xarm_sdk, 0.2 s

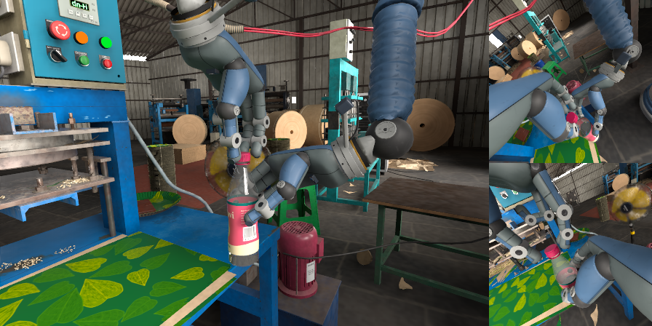R 732 134 162, 46 66 -60, 82 -57 0, 50, tips 27 36 198, 36 112 199, 7 112 199, -22 107 194. L 732 139 293, 0 0 -100, -11 99 0, 44, tips 26 -40 198, 42 -109 200, 12 -110 200, -18 -66 103. Camera 438 604 364, 52 -83 -18, -85 -52 -3
right.set_servo_cartesian([731.6, 133.6, 161.7, -179.9, -53.4, 55.0])
right.set_gripper_position(277)
right.move_thumb(26.5, 36.0, 197.6)
right.move_index(36.2, 112.1, 199.3)
right.move_middle(7.1, 111.8, 199.3)
right.move_ring(-21.6, 107.4, 193.7)
left.set_servo_cartesian([731.9, 139.1, 292.7, 179.8, 0.2, -173.8])
left.set_gripper_position(241)
left.move_thumb(26.2, -40.2, 198.4)
left.move_index(42.2, -109.3, 200.0)
left.move_middle(11.6, -110.2, 199.7)
left.move_ring(-18.3, -65.6, 103.1)

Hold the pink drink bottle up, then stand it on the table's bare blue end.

right.set_servo_cartesian([731.1, 133.5, 162.4, -179.8, -53.4, 54.9])
right.set_gripper_position(197)
right.move_thumb(28.6, 59.0, 192.5)
right.move_index(36.0, 97.7, 196.0)
right.move_middle(7.8, 103.9, 196.5)
left.set_servo_cartesian([731.9, 139.0, 292.8, 179.8, 0.2, -173.8])
left.set_gripper_position(242)
left.move_thumb(26.4, -40.6, 198.5)
left.move_index(42.1, -109.4, 199.9)
left.move_middle(11.5, -110.0, 199.8)
left.move_ring(-18.3, -64.9, 105.4)
